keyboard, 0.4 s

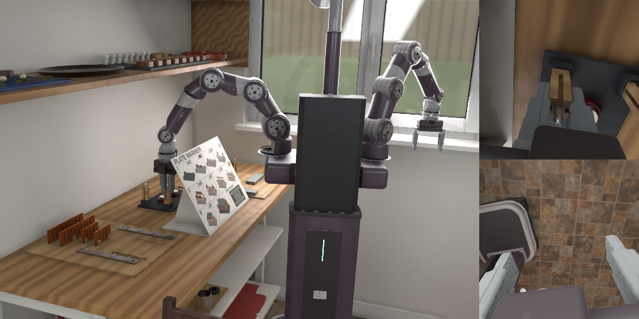R 806 481 2063, 0 100 0, 100 0 -10, 94. L -271 631 1873, 0 100 0, -93 0 37, 21. Base. Camera 717, 1 26 97, 100 -2 0

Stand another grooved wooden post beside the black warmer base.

L> f10 x8
